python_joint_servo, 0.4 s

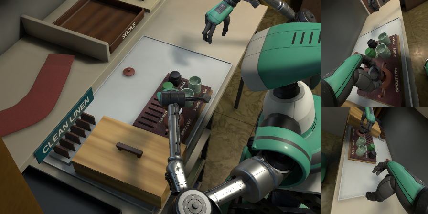R joints -7 80 60 121 116 -89 -23, 412 -322 958, 0 0 -100, 58 82 0, 62, tips 15 8 124, 24 85 125, 6 85 125, -10 40 66, -22 39 59. L joints 120 59 -85 126 102 -59 3, 453 61 894, 0 -4 -100, -42 91 -3, 36, tips 15 -20 125, 24 -72 125, 6 -71 125, -10 -40 65, -22 -39 59. Torso joints 104. Base. Camera 202 840 1866, 24 -61 -76, -93 -36 0
right.servo_j([-0.129, 1.402, 1.043, 2.107, 2.030, -1.549, -0.408])
right.gripper.move(0.062)
right.move_thumb(0.015, 0.008, 0.124)
right.move_index(0.024, 0.085, 0.125)
right.move_middle(0.006, 0.085, 0.125)
right.move_ring(-0.010, 0.040, 0.066)
right.move_little(-0.022, 0.039, 0.059)
left.servo_j([2.089, 1.038, -1.488, 2.202, 1.773, -1.031, 0.059])
left.gripper.move(0.036)
left.move_thumb(0.015, -0.020, 0.125)
left.move_index(0.024, -0.072, 0.125)
left.move_middle(0.006, -0.071, 0.125)
left.move_ring(-0.010, -0.040, 0.065)
left.move_little(-0.022, -0.039, 0.059)
torso.move(0.104)
base.move(0.000, 0.000, 0.000)

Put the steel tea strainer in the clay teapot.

right.move_little(-0.021, 0.040, 0.059)
left.servo_j([2.084, 1.040, -1.494, 2.209, 1.754, -1.024, 0.068])
left.gripper.move(0.034)
left.move_thumb(0.016, -0.022, 0.124)
left.move_index(0.024, -0.071, 0.125)
